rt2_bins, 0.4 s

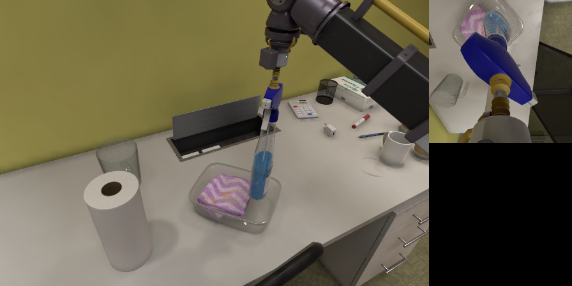R 267 -558 441, 1 -2 -100, -16 99 -2, 0. Camera 650 -93 716, -36 -72 -59, -89 45 0

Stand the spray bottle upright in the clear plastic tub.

0 127 128 122 128 128 130 255
